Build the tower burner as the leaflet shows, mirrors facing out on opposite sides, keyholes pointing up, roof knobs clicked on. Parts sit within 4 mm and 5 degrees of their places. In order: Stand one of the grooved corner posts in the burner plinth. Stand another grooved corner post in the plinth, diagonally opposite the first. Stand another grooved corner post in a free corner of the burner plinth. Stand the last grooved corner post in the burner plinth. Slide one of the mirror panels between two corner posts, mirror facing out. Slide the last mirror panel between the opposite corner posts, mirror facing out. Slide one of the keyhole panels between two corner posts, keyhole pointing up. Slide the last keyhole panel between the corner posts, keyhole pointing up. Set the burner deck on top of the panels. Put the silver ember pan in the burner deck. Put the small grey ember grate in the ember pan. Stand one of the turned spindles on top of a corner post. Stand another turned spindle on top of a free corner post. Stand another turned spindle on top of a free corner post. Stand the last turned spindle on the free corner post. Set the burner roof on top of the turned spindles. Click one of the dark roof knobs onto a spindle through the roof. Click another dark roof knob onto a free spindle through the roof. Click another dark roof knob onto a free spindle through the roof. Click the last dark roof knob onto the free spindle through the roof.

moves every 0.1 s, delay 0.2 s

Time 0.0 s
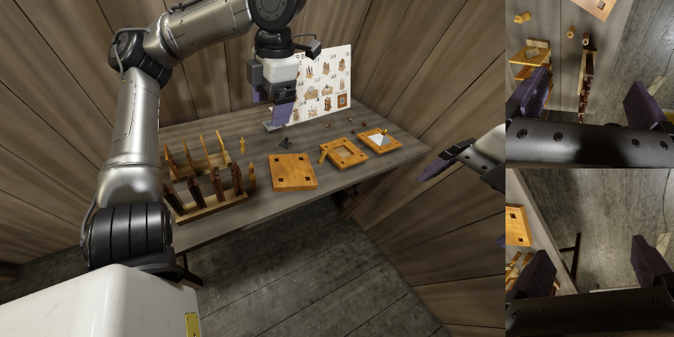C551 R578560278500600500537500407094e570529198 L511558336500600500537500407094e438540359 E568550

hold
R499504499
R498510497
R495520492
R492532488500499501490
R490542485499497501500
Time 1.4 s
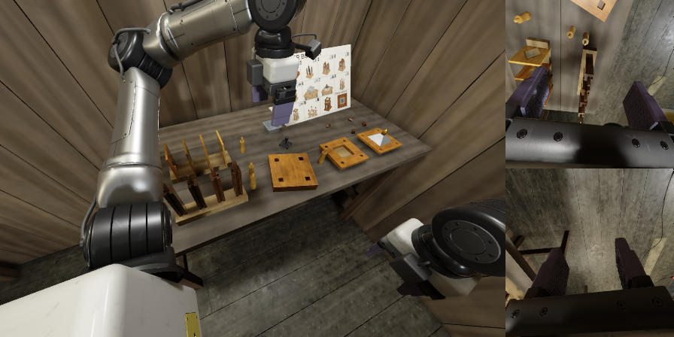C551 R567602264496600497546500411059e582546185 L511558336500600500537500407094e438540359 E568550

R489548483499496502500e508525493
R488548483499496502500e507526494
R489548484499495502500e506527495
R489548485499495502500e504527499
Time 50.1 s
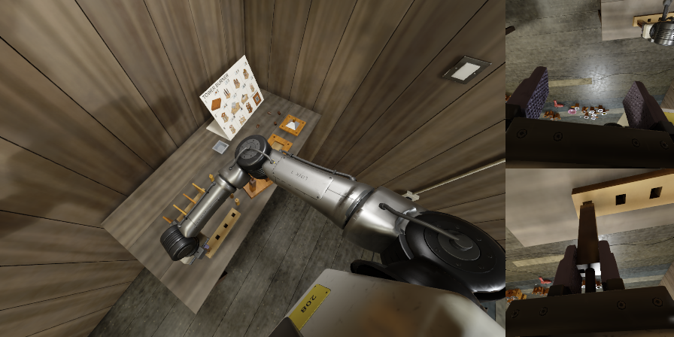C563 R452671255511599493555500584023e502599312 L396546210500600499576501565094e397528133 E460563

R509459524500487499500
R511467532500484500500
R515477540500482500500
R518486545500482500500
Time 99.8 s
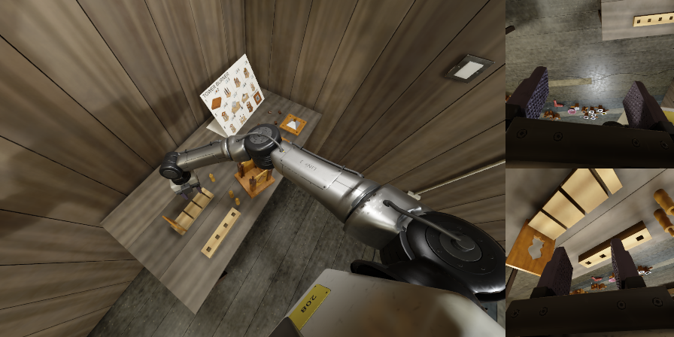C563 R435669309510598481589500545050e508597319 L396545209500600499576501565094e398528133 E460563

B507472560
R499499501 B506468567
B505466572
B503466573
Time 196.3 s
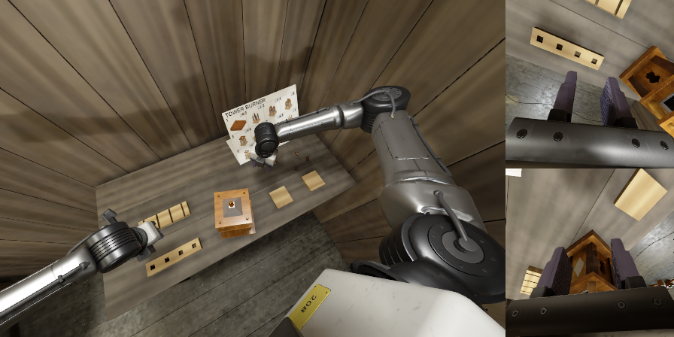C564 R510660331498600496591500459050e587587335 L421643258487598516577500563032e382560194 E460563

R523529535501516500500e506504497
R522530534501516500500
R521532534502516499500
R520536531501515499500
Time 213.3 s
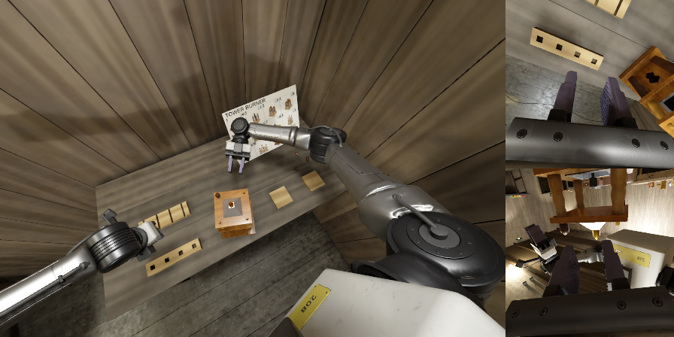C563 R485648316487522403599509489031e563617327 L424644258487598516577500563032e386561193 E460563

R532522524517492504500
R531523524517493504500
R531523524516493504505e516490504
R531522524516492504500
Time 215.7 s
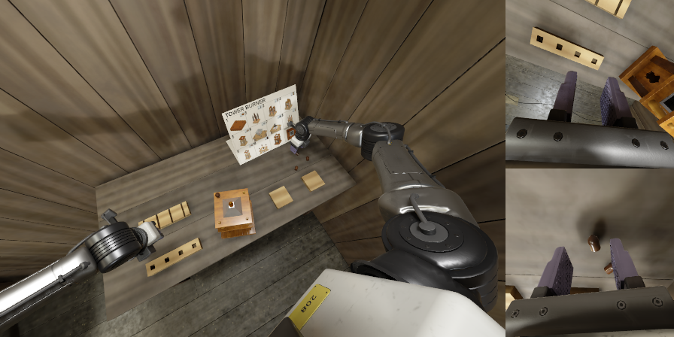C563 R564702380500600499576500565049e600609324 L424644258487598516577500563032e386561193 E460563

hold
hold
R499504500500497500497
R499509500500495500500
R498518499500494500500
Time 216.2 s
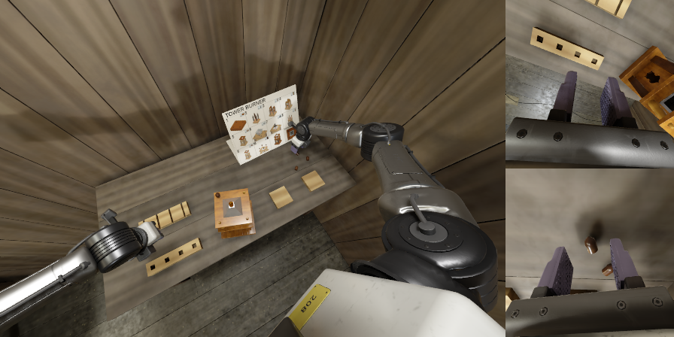C563 R564703380500600500576500564049e600610324 L424644258487598516577500563032e386561193 E460563

R499524500500494500491
R499523500500496500500
R500516500
R501508500
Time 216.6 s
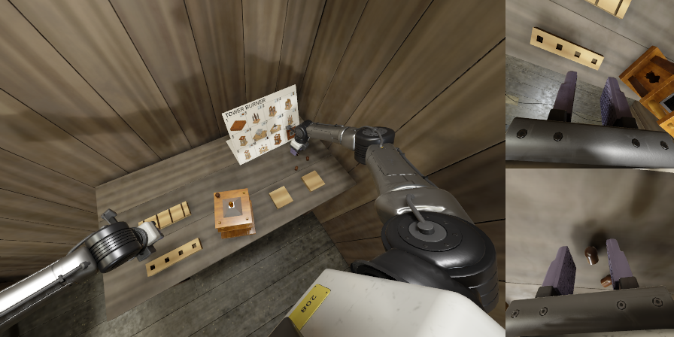C563 R564708380500600500571500570041e596615323 L424644258487598516577500563032e386561193 E460563

hold
hold
R500500500500500500464
hold
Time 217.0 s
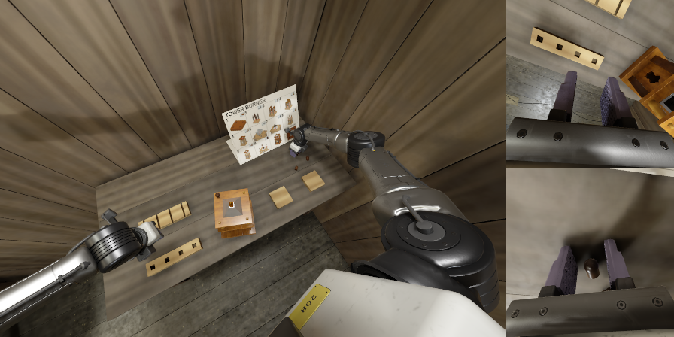C563 R564714380500600500570500572037e592618322 L424644258487598516577500563032e386561193 E460563

hold
hold
hold
hold
hold
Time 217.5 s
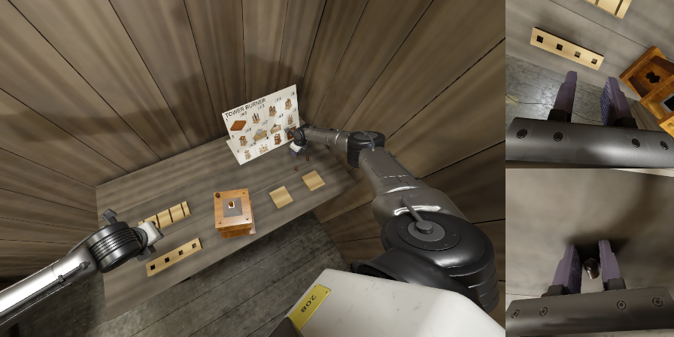C563 R564714380500600500570500572020e592618322 L424644258487598516577500563032e386561193 E460563

hold
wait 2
R500493500
R499484499
R495471495502499502500
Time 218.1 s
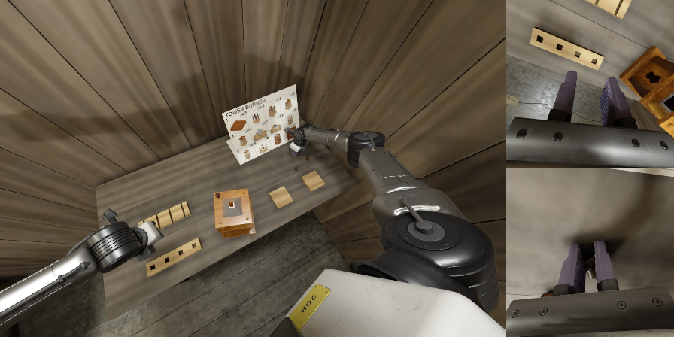C563 R564714380500600500570500572016e592618322 L424644258487598516577500563032e386561193 E460563

R489462489503498506500e534469502
R483460482504496511500
R478463477506495514500
R475468473507495516500
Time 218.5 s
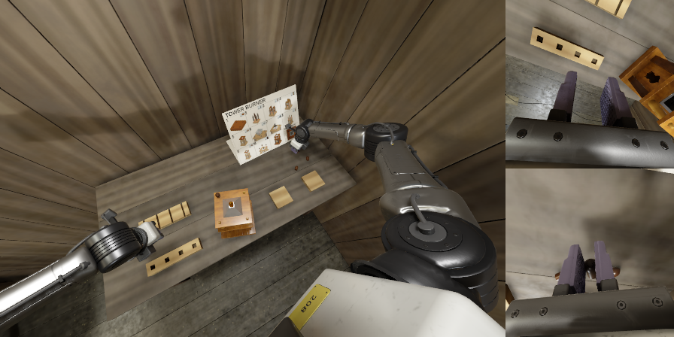C563 R562703378496600503569501573016e602609323 L424644258487598516577500563032e386561193 E460563

R474473473507495517500
R473475473508495517500
R473476472508495516500
R473478471508495516500
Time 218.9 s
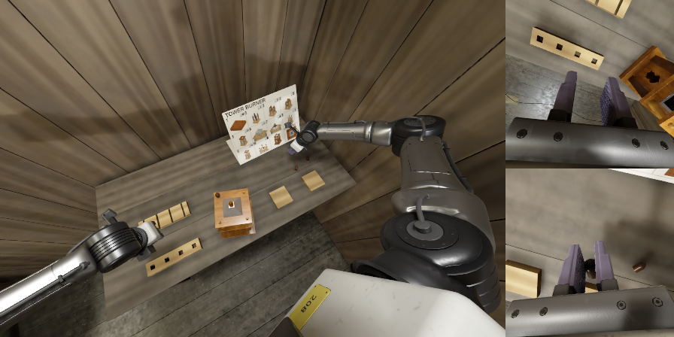C564 R547686366471595513562508578016e613597320 L421643258487598516577500563032e382560194 E460563

R473479471508495516500
R473479470507495516500
R473478470507495516500
R472478470508495517500
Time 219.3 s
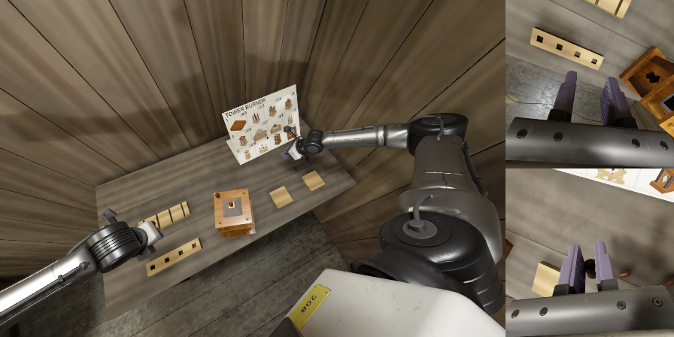C563 R539678354449583521553512584016e623593316 L424644258487598516577500563032e386561193 E460563

R473478470508495516500
R473478470508495516500
R473478471509495516500
R474478470509495516500
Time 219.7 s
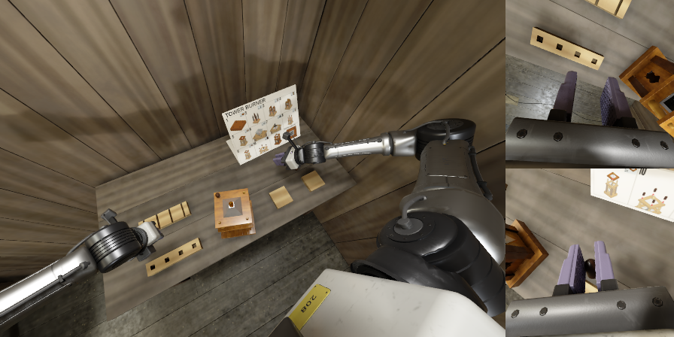C563 R527668340429566525544513589016e627594313 L424644258487598516577500563032e386561193 E460563

R474477470509495516500
R475477471509495516500
R475477471509495516500
R475478470509496516500
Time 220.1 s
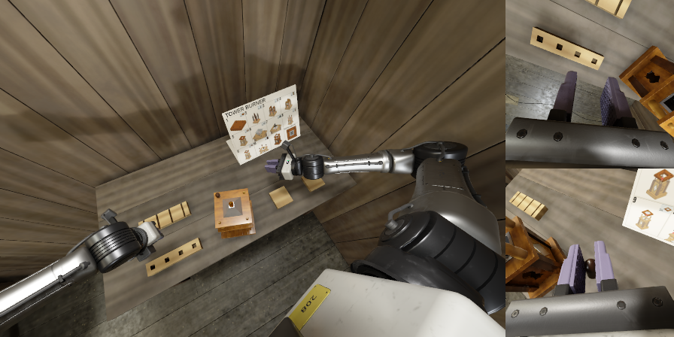C563 R515658327414544526534511593016e630606304 L424644258487598516577500563032e386561193 E460563

R474478470509496515500
R473478468509495515500
R472478466508495515500
R473482466506497512500
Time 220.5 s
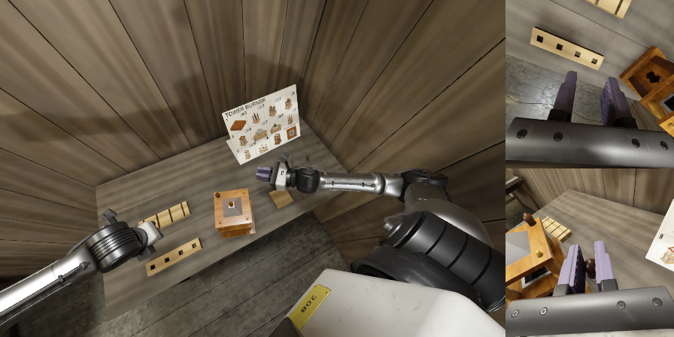C564 R501647315405520525526505596016e625622292 L421643258487598516577500563032e382560194 E460563

R476488469504498507500
R483497478502499503500
R490504488501499501500
R496505494
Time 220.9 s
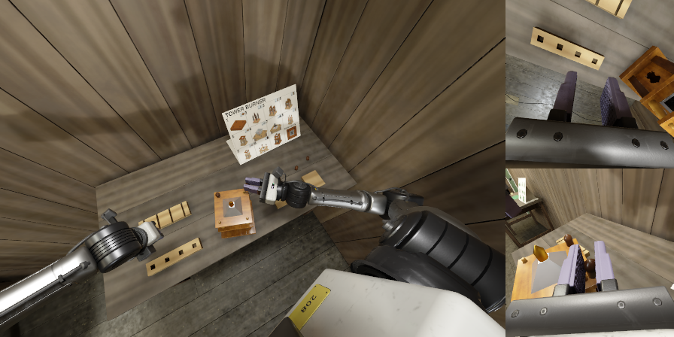C564 R490641301402503521521500598016e617637281 L421643258486598516577501563032e382560194 E460563

hold
hold
hold
R500501501
R500504501
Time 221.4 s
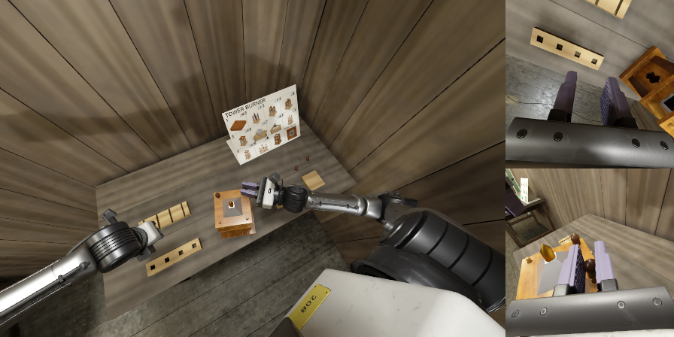C563 R492643299402503521521500598016e618641279 L424644258487598516577500563032e386561193 E460563

R500505501
R501505500
R501505500
R500504500
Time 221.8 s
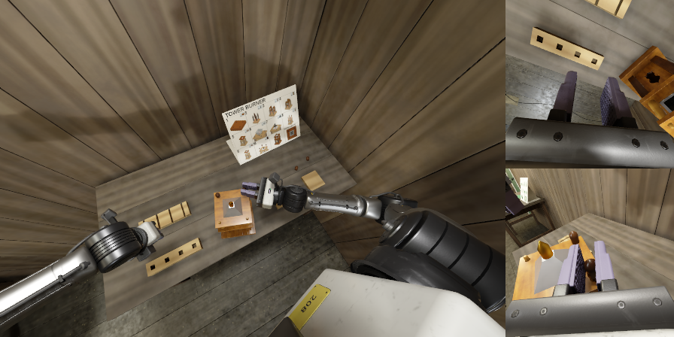C563 R492645299402503521521500598016e618642278 L424644258487598516577500563032e386561193 E460563

R499504500
R500505500
R500500500
hold
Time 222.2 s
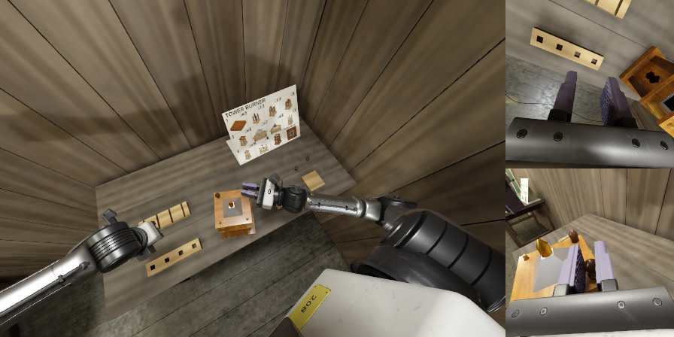C563 R492645299402502521521500598016e618642276 L424644258487598516577500563032e386561193 E460563

R500500500500500500500
hold
hold
hold
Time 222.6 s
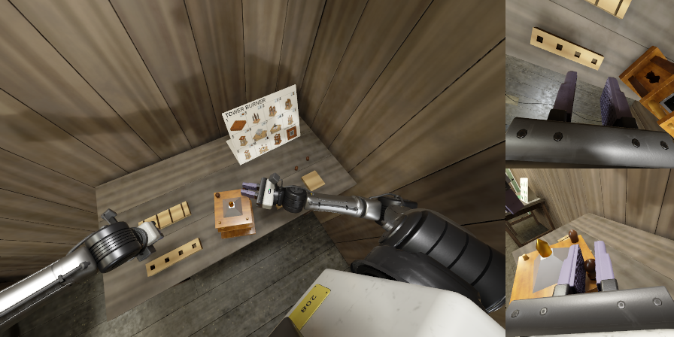C564 R489644299402502521521500598016e615641277 L421643258487598516577500563032e382560194 E460563

R500498500
R500495500
R500494500
R500495500
R500497500
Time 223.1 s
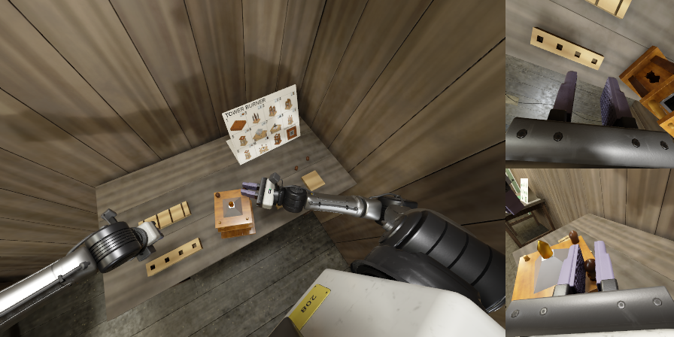C563 R492644299402502521521500598016e618642277 L424644258487598516577500563032e386561193 E460563

hold
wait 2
R499501500
R498502500499500499500
R498503500
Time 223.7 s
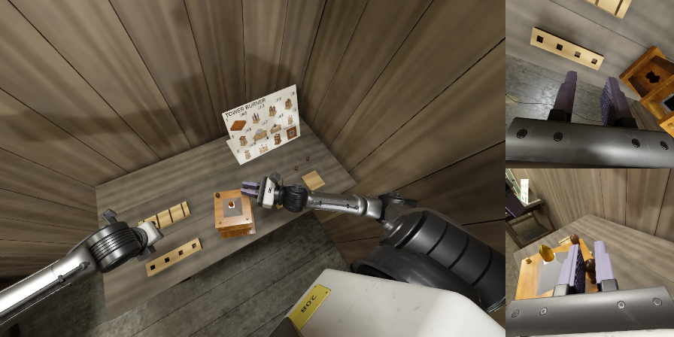C563 R492643299402502521521500598016e618641278 L424644258487598516577500563032e386561193 E460563

R498503501500500499500
R499504500
R500504500
R500503500
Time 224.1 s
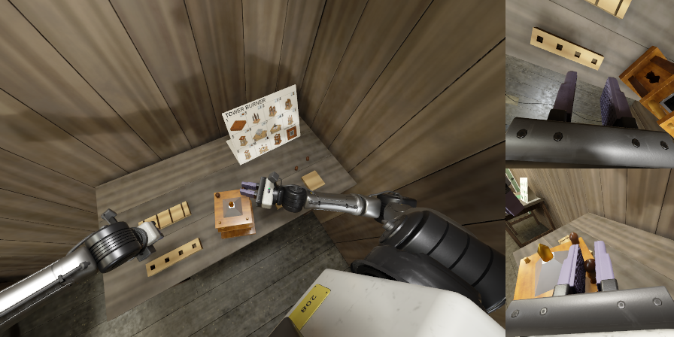C563 R491644299402504521521501598016e617642279 L424644258487598516577500563032e386561193 E460563

R500503500
R500503500
R500504500
R500506500
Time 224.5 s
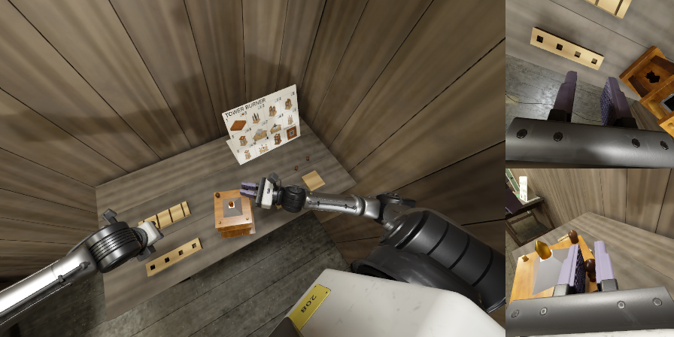C563 R491645299402504521521500598016e617642278 L424644258487598516577500563032e386561193 E460563

R500500500
hold
hold
hold
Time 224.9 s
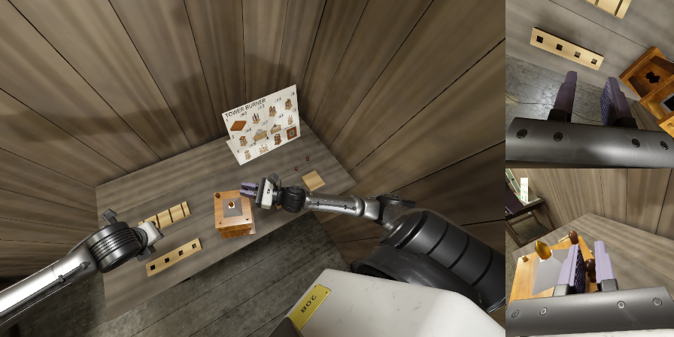C563 R491646299402503521521500598016e617642278 L424644258487598516577500563032e386561193 E460563

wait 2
R500498500
R500496500
R500494500500501499500
R501494500
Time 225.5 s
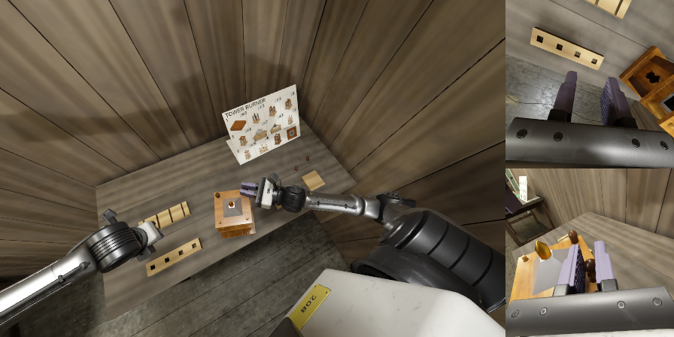C563 R491645299402504521521500598016e617642279 L424644258487598516577500563032e386561193 E460563

hold
R500499500
hold
hold
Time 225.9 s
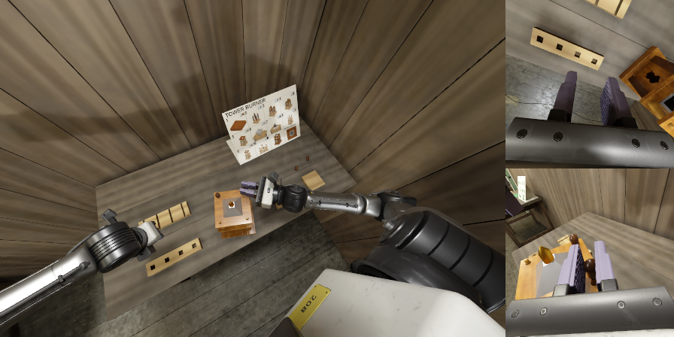C563 R491643299402505522522500598016e618641280 L424644258487598516577500563032e386561193 E460563

hold
R500502500500500501500
R499504500499500501500
R499506500
R500505500
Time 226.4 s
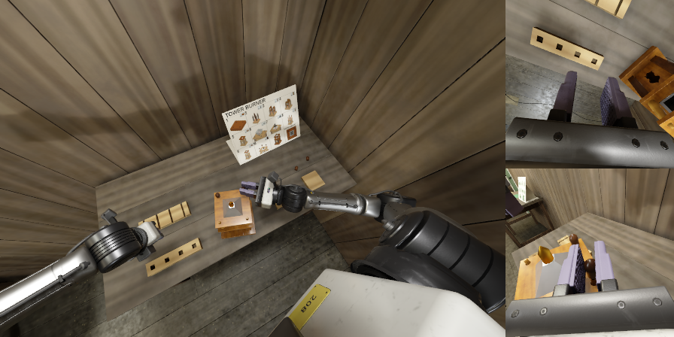C563 R491644299402504522522500598016e617641280 L424644258487598516577500563032e386561193 E460563

R500504500
R500503500
R500503500
R500504500
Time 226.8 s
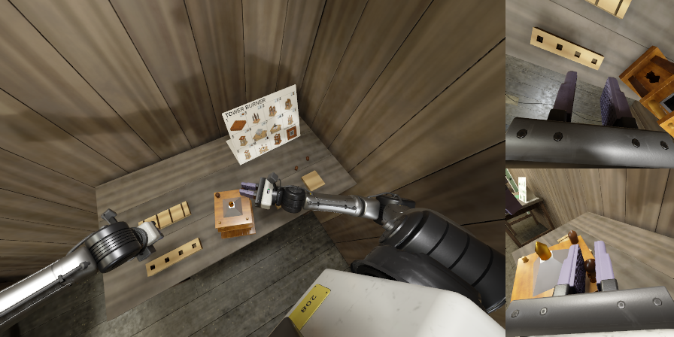C563 R491645299402504522522501598016e617642278 L424644258487598516577500563032e386561193 E460563

R500500500500500500500
hold
hold
hold
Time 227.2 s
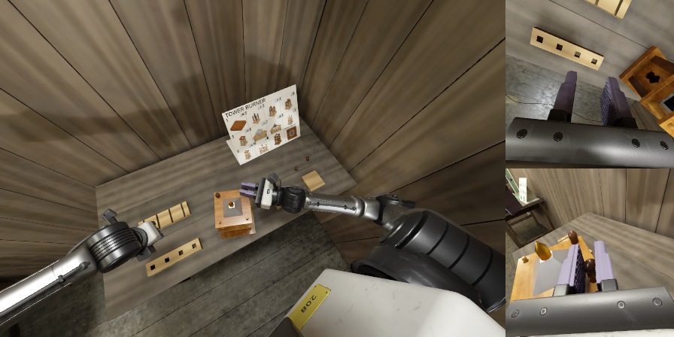C563 R491645299402504521522501598016e617643277 L424644258487598516577500563032e386561193 E460563

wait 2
R500498500
R500495500
R501494501
R501495501
R501496500
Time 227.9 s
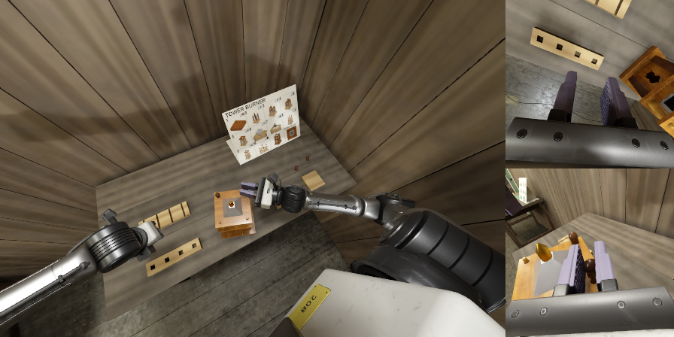C563 R491645299402504521522501598016e617642278 L424644258487598516577500563032e386561193 E460563

hold
R500500500
hold
hold
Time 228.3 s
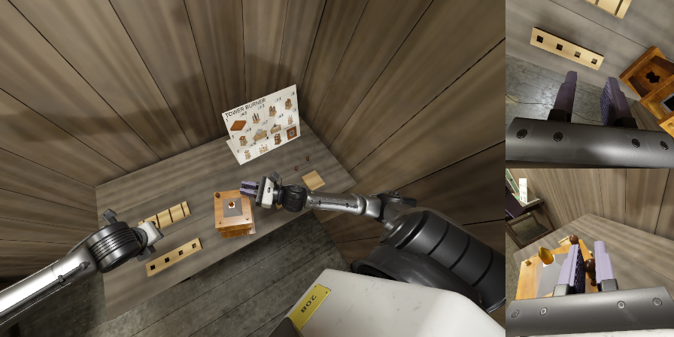C563 R491643299402504521521501598016e618641279 L424644258487598516577500563032e386561193 E460563

R500502500
R501504500
R501505500
R501505500
R500504500
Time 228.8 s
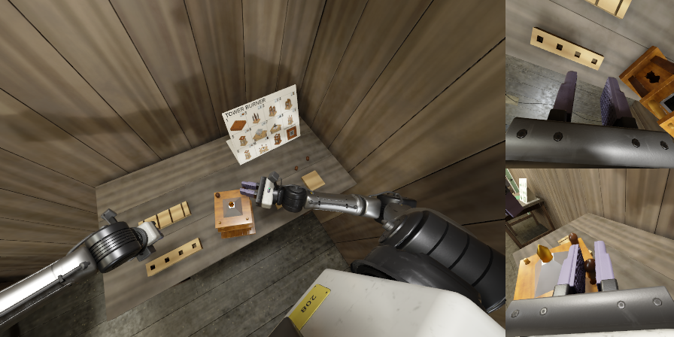C563 R491644299402504521521501598016e618642279 L424644258487598516577500563032e386561193 E460563

R500503500
R500503500
R500504500
R500500500500500500500
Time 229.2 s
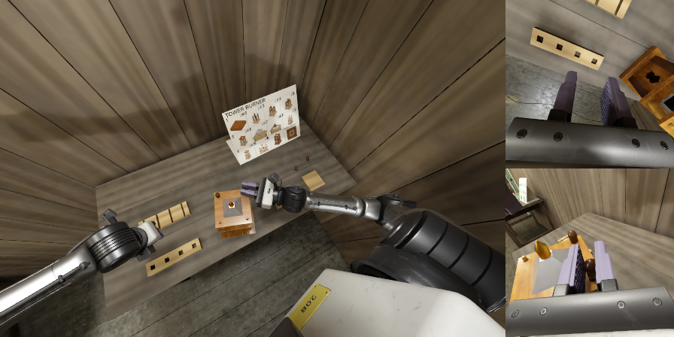C563 R491645299402503521521501598016e617642277 L424644258487598516577500563032e386561193 E460563

hold
hold
R500500500
hold
hold
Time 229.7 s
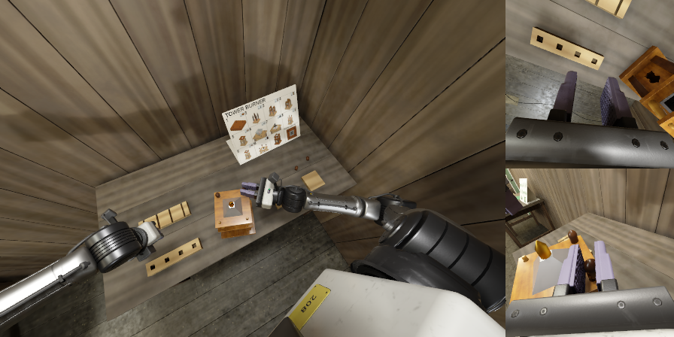C564 R488644300402503521521501598016e614641278 L421643258487598516577500563032e382560194 E460563

R500498500
R500496500
R500497499
R499498498
hold
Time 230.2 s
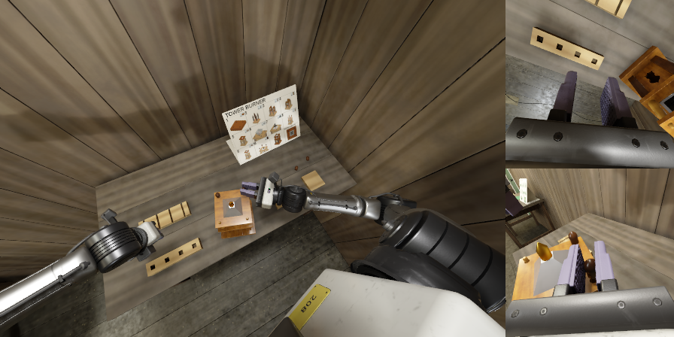C563 R491645299402503521521501598016e618642278 L424644258487598516577500563032e386561193 E460563

hold
hold
hold
R500501500
R500502500
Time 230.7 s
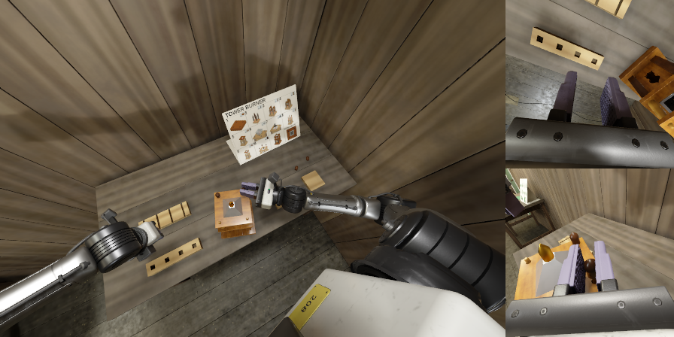C563 R491644299402503521521501598016e617642278 L424644258487598516577500563032e386561193 E460563

R500502500
R500502500
R500503500
R500503500
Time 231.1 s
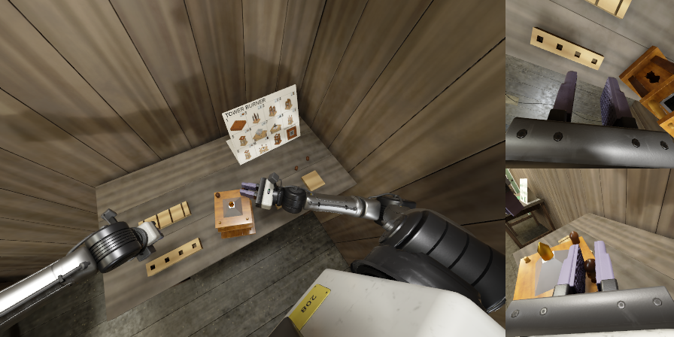C563 R491645299402503521521501598016e617642277 L424644258487598516577500563032e386561193 E460563

R500503500
R500503500
R500503500
R500504500
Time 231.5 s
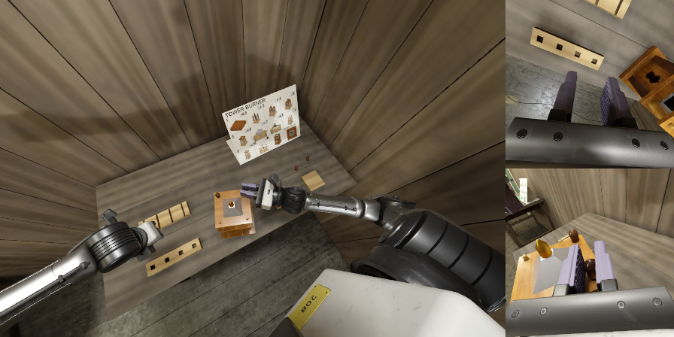C563 R491646299402503521521501598016e617643276 L424644258487598516577500563032e386561193 E460563

R500504500
R500503500
hold
hold
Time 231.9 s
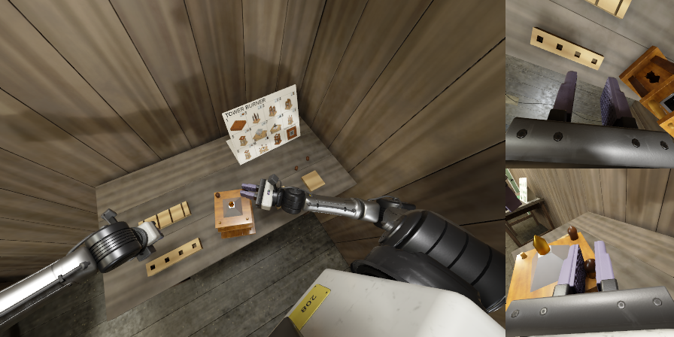C563 R491647299402503521521501598016e617644275 L424644258487598516577500563032e386561193 E460563

R500503500
R500504500
R500505500
R501507500
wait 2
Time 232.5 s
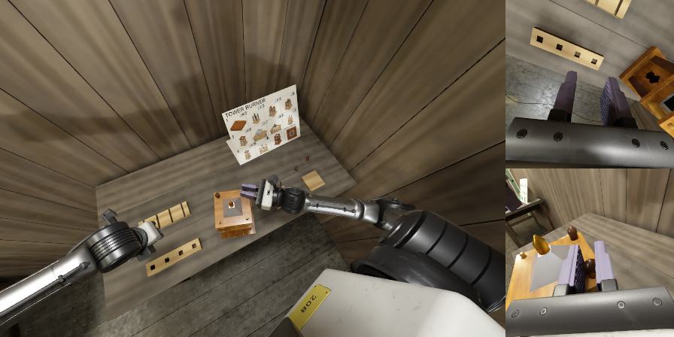C563 R491648299402502521521501598016e617644275 L424644258487598516577500563032e386561193 E460563

R500503500499500498500
R500501500
hold
hold
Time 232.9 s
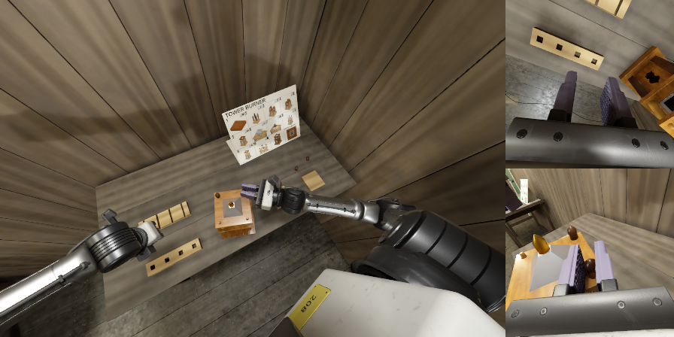C563 R491648299402502521521501598016e617644275 L424644258487598516577500563032e386561193 E460563

R500501499500500500515
hold
hold
hold
